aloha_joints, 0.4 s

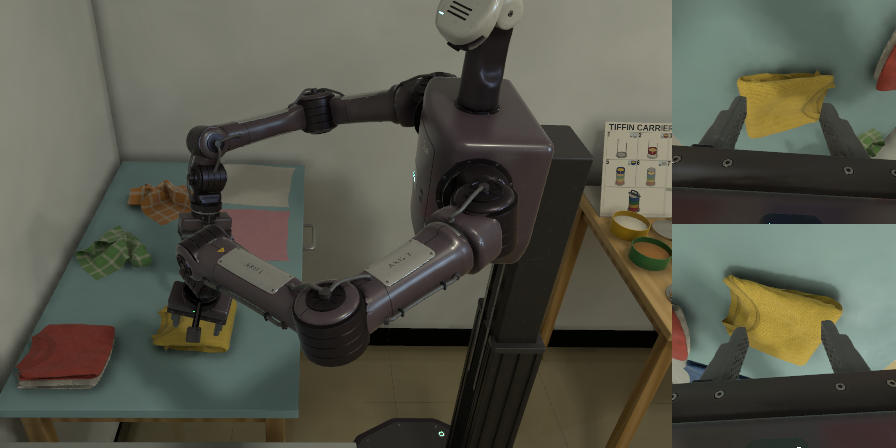R joints 69 28 -72 69 -76 -9 12, 588 -102 983, 9 29 -95, -92 -34 -19, 70. L joints 79 41 -90 89 -59 -3 40, 565 105 997, 20 -34 -92, 97 -6 23, 70. Torso joints 847. Base. Camera 343 997 1868, -4 -82 -57, -100 2 4
[1.374, 0.708, -1.574, 1.554, -1.036, -0.055, 0.695, 0.64, 1.212, 0.497, -1.261, 1.206, -1.327, -0.159, 0.217, 0.64, 0.847, 0.000, 0.000, 0.000]

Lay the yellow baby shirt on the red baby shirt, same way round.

[1.352, 0.796, -1.571, 1.685, -1.005, -0.116, 0.710, 0.64, 1.290, 0.397, -1.393, 1.105, -1.325, -0.106, 0.009, 0.66, 0.847, 0.000, 0.000, 0.000]
